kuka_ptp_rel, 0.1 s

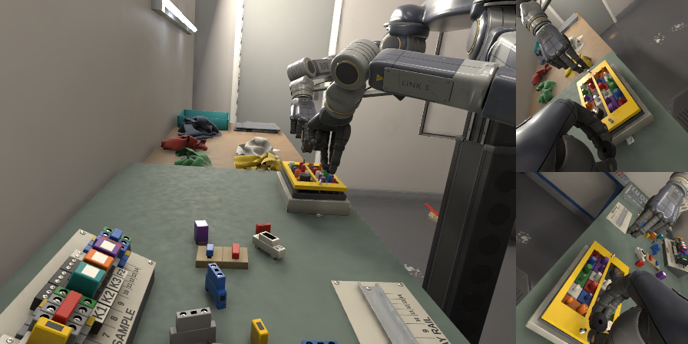R joints 61 76 -101 111 99 -57 -46, 357 -114 971, -1 0 -100, 0 100 0, 18, tips 15 30 124, 23 62 125, 6 63 125, -10 43 56, -22 42 51. L joints 69 69 -91 110 98 -72 -52, 361 158 990, 0 0 -100, 0 100 0, 17, tips 15 -29 124, 23 -62 125, 7 -61 125, -10 -43 56, -22 -42 51. Torso joints 648. Base. Camera 589 899 1179, -9 -96 -28, -99 7 8

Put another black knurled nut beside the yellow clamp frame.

R: PTP_REL {A1 0.07, A2 0.09, A3 -0.30, A4 -0.01, A5 0.05, A6 0.28, A7 -0.16}
R: GRIP(3.0)
L: PTP_REL {A1 -2.75, A2 -0.62, A3 -1.03, A4 0.27, A5 -2.25, A6 1.98, A7 2.93}
L: GRIP(2.1)
SET_torso({t1 -1.7})
